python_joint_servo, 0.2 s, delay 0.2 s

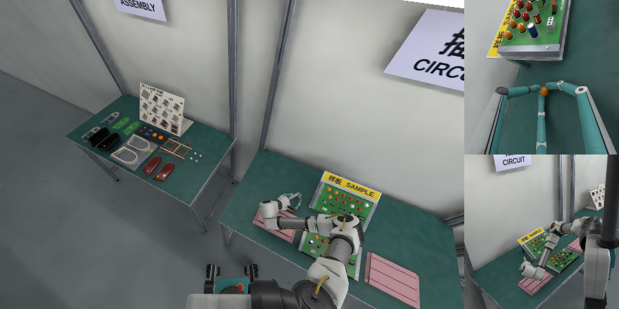R joints 61 46 -114 104 12 -106 -36, 548 -416 779, 43 -78 -45, -22 40 -89, 14, tips 0 -8 199, 14 7 200, -14 7 199. Torso joints 365. Base. Camera 75 -8 1881, 58 1 -81, 0 -100 0
arm.servo_j([1.070, 0.809, -1.982, 1.821, 0.207, -1.851, -0.626])
arm.gripper.move(0.014)
arm.move_thumb(0.000, -0.008, 0.199)
arm.move_index(0.014, 0.007, 0.200)
arm.move_middle(-0.014, 0.007, 0.199)
torso.move(0.365)
base.move(0.000, 0.000, 0.000)

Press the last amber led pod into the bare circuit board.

arm.servo_j([1.166, 0.975, -1.899, 2.043, 0.376, -1.777, -0.747])
arm.gripper.move(0.000)
arm.move_thumb(0.000, -0.004, 0.197)
arm.move_index(0.004, 0.003, 0.196)
arm.move_middle(-0.004, 0.003, 0.196)
